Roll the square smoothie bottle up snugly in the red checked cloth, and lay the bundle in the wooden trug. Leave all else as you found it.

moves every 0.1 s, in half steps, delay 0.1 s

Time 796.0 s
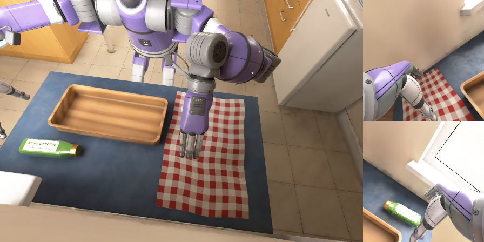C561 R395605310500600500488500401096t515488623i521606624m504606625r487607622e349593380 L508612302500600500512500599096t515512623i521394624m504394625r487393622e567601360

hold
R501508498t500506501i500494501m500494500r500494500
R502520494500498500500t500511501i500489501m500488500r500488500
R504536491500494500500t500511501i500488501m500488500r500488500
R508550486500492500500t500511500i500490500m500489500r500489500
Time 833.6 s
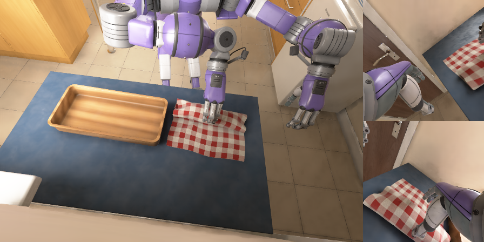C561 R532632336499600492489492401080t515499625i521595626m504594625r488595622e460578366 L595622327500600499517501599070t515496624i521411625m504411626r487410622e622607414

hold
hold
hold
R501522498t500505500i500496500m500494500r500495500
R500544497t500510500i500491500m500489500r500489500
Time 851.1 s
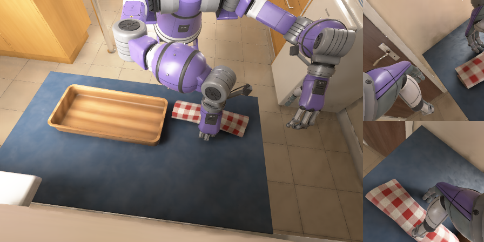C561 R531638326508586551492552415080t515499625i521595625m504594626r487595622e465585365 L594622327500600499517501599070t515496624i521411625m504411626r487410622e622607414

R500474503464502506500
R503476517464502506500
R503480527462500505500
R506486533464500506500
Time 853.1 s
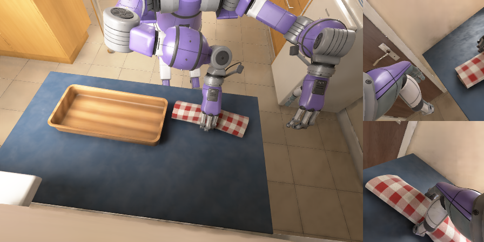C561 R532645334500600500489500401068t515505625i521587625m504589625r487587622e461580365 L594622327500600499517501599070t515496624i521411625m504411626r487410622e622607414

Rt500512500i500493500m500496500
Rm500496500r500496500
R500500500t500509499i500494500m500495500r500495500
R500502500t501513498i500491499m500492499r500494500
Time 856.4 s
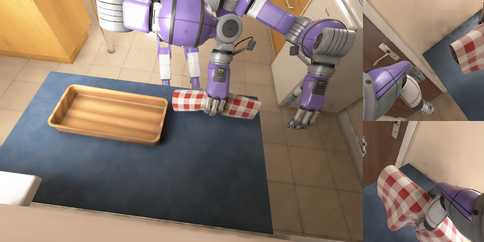C561 R532622334499600501489501401048t516514624i521577625m504577625r487576621e460568369 L594622327500600499517501599070t515496624i521411625m504411626r487410622e622607414

R483490496
R462480491
R443472487
R428468484t500518497
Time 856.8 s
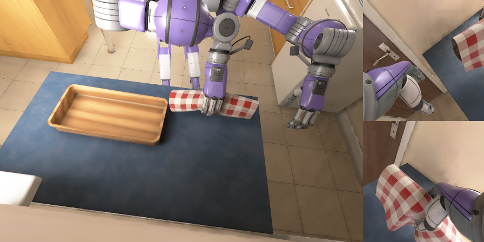C561 R527619333499600501489501401048t516514625i521576625m504577625r487576621e453567370 L595622327500600499517501599070t515496624i521411625m504411626r487410622e622607414

R416470480497500500500
R406474481494500501500
R403482481490500503500
R399488480488500504500r500498500e413504534
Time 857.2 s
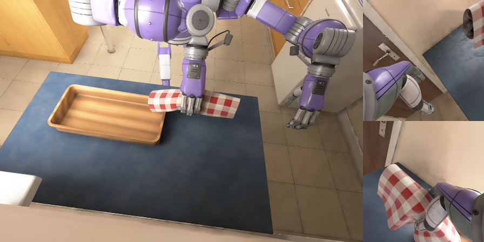C561 R508614329499600498489498401047t516514624i521576625m504577625r487576621e435568374 L594622327500600499517501599070t515496624i521411625m504411626r487410622e622607414

R398494478488500504500e416512536
R397498479488500504500e415520541
R397498479486500502500e416524546
R400496479486500502500e421536547
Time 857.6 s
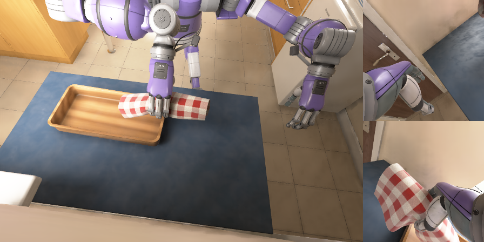C561 R486613324497599488490488401047t516514624i521576625m504577625r487576622e417572383 L594622327500600499517501599070t515496624i521411625m504411626r487410622e622607414

R397496479486500502500e425550548
R397498479486500502500e430544554
R400498479486500502500e440532558
R397500479486500502500i500490499e445530561
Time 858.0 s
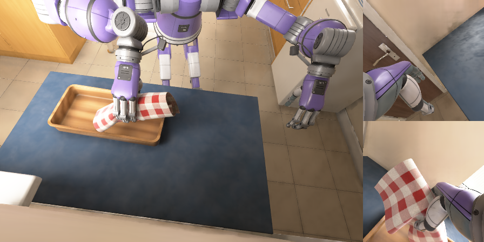C561 R464613319496597477490477403047t516514624i521575625m504577625r487576622e402581395 L594622327500600499517501599070t515496624i521411625m504411626r487410622e622607414

R402508487486500502500
R412520497488500504500m500494499
R442540513492500504500
R473554528496500502500t500518497
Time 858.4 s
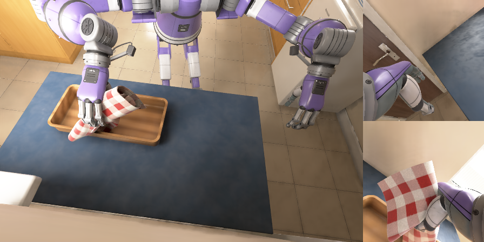C561 R444617317494595468491468406046t516514624i521574625m504577625r487576622e392588408 L594622327500600499517501599070t515496624i521411625m504411626r487410622e622607414

R493562534t500518497i499491498
R502562536
R505558535
R505554535504500498500
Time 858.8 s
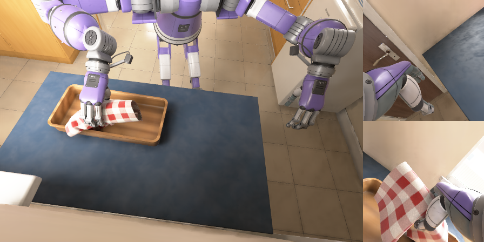C561 R442630324494594467491467406045t516515624i521573625m504576625r487576622e389593413 L594622327500600499517501599070t515496624i521411625m504411626r487410622e622607414

R505542531512500496500
R505534528522500496500
R503528524529500496500m500495499
R504524522531500495500t500517498
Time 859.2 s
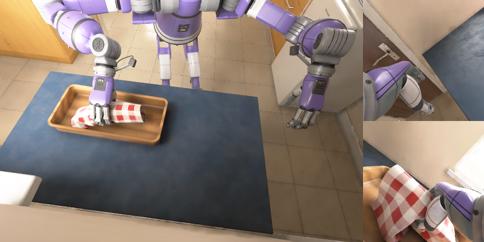C561 R443639331496597478490477403043t516516624i521573625m504575625r487577622e389594414 L594622327500600499517501599070t515496624i521411625m504411626r487410622e622607414

R505518518527500497500
R502512514521500498500
R500510510517500497500t501517497i500491499m501495499
R500506507514502498500
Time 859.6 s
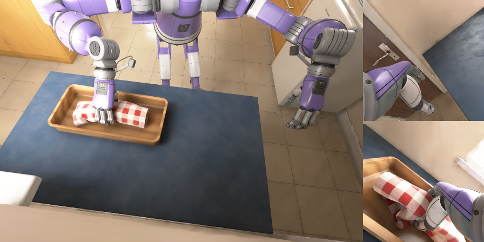C561 R444643335498600496490496401042t515517624i521574625m504574625r487577622e390593412 L594622327500600499517501599070t515496624i521411625m504411626r487410622e622607414

R502502504508502499500r501497499
R502500501
hold
Rr500498500
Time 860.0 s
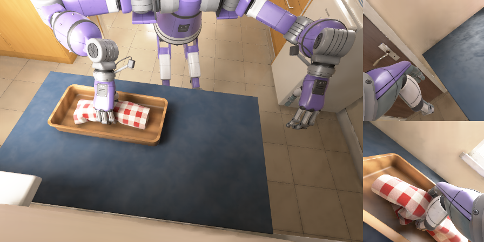C561 R444644336499600501490501401041t515518624i521574625m504574625r488578621e390593411 L594622327500600499517501599070t515496624i521411625m504411626r487410622e622607414

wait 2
Rt501509499i499496499m500500499r500501500
Rt500496500i500507500m500509500r500507500
Rt500487500i500514500m500514500r500511500
Rt500485500i500514500m500514500r500510500
Rt500488500i500511499
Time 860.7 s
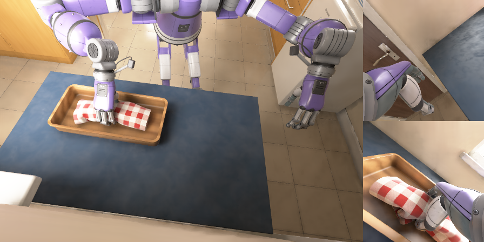C561 R444644336499600501490501401058t515511624i521584626m504585625r487586622e390593411 L594622327500600499517501599070t515496624i521411625m504411626r487410622e622607414

Rt500495500i500504499m500503500
Rt500499500i500501500
Rt500501500i500498500
hold
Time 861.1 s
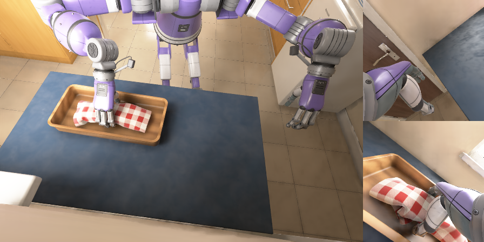C561 R444644336499600501490501401071t515504624i521590625m504590625r487590622e390593411 L594622327500600499517501599070t515496624i521411625m504411626r487410622e622607414

R500498500i500499500
R500480500
R500454500
R500426500e502478501 Le500502500
R502408501
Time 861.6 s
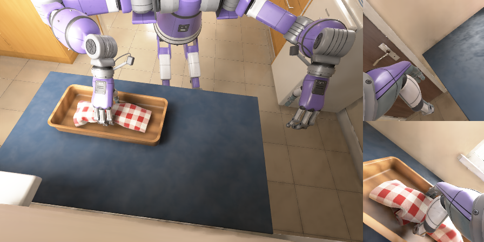C561 R444637336499600501490501401071t515504624i521590625m504590625r487590622e391591411 L594622327500600499517501599070t515496624i521411625m504411626r487410622e622607414

R508400513
R514404529
R523418548e502486497
R527436558e501490498
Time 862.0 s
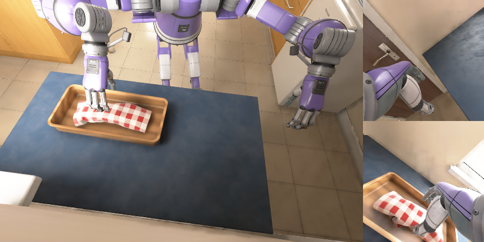C561 R446617340499600500489500401071t515504624i521590625m504590625r487590622e391586410 L594622327500600499517501599070t515496624i521411625m504411626r487410622e622607414

R523456550e502492497
R517474534
R509488519
hold
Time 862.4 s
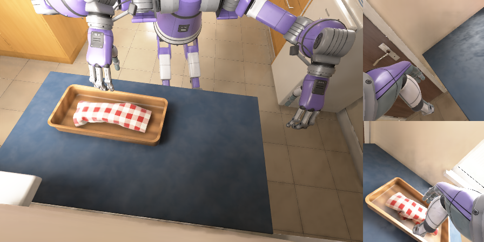C561 R451608350499600500490500401071t515504624i521590625m504590625r487590622e392585410 L594622327500600499517501599070t515496624i521411625m504411626r487410622e622607414

hold
hold
hold
hold
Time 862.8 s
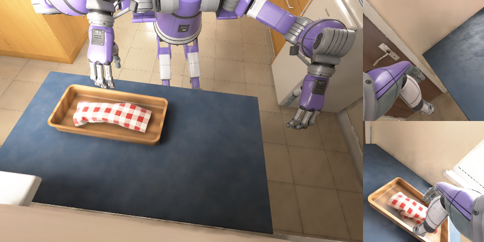C561 R451608350499600501490501401071t515504624i521590625m504590625r487590622e392585410 L594622327500600499517501599070t515496624i521411625m504411626r487410622e622607414

hold
hold
hold
R502500501
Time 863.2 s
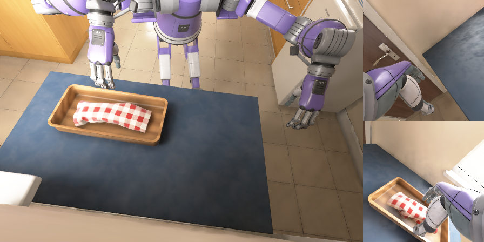C561 R451608350499600501490501401071t515504624i521590625m504590625r487590622e392585410 L594622327500600499517501599070t515496624i521411625m504411626r487410622e622607414

hold
R500500500
done
